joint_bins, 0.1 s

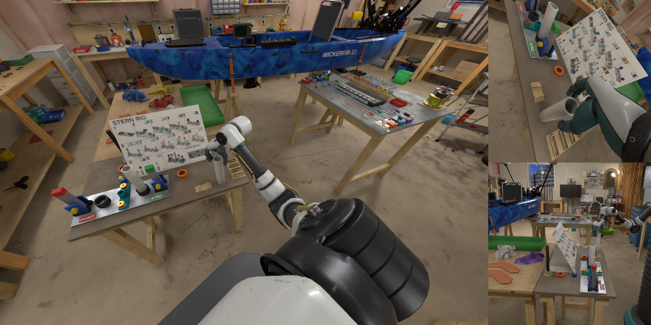R joints 21 25 106 39 -90 -14, 511 -301 1016, 0 1 -100, 90 43 0, 57, tips 15 11 125, 23 83 126, 6 83 125, -10 40 66, -21 39 59. Torso joints 444. Base. Head -41 47. Camera 52 -57 1546, 51 -45 -73, -66 -75 0

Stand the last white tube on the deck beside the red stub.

128 128 128 128 128 128 148 128 131 128 128 126 128 128 126 128 128 128 128 128 128 128 128 128 128 128 128 128
